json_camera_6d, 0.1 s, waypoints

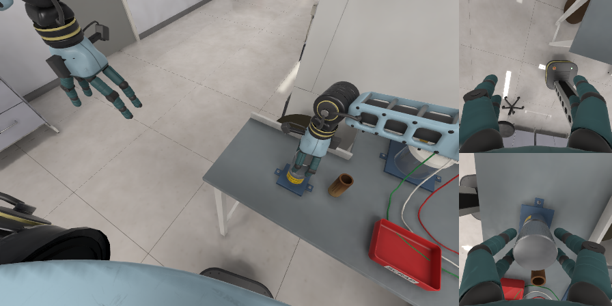R 219 24 592, 0 57 82, 37 -76 53, 56, tips 19 -36 131, 19 36 131, -19 37 131, -19 -36 131. L -276 -114 449, 0 58 82, 96 24 -17, 112, tips 19 66 131, 19 -66 131, -19 -66 131, -19 66 131. Base. Camera 617, 0 -58 -82
{"right": {"position": [0.219, 0.024, 0.592], "rotation": [-0.928, -0.302, 0.215, 0.371, -0.760, 0.533], "gripper": 0.056, "thumb": [0.019, -0.036, 0.131], "index": [0.019, 0.036, 0.131], "middle": [-0.019, 0.037, 0.131], "ring": [-0.019, -0.036, 0.131]}, "left": {"position": [-0.276, -0.114, 0.449], "rotation": [0.295, -0.780, 0.551, 0.956, 0.240, -0.171], "gripper": 0.112, "thumb": [0.019, 0.066, 0.131], "index": [0.019, -0.066, 0.131], "middle": [-0.019, -0.066, 0.131], "ring": [-0.019, 0.066, 0.131]}, "base": [0.000, 0.000, 0.000]}

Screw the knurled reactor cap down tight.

{"right": {"position": [0.218, 0.024, 0.592], "rotation": [-0.998, 0.051, -0.034, -0.061, -0.817, 0.573], "gripper": 0.057, "thumb": [0.018, -0.037, 0.131], "index": [0.019, 0.037, 0.131], "middle": [-0.019, 0.038, 0.131], "ring": [-0.019, -0.036, 0.131]}, "left": {"position": [-0.276, -0.115, 0.449], "rotation": [0.295, -0.781, 0.551, 0.956, 0.240, -0.170], "gripper": 0.112, "thumb": [0.019, 0.066, 0.131], "index": [0.019, -0.066, 0.131], "middle": [-0.019, -0.066, 0.131], "ring": [-0.019, 0.066, 0.131]}, "base": [0.000, 0.000, 0.000]}
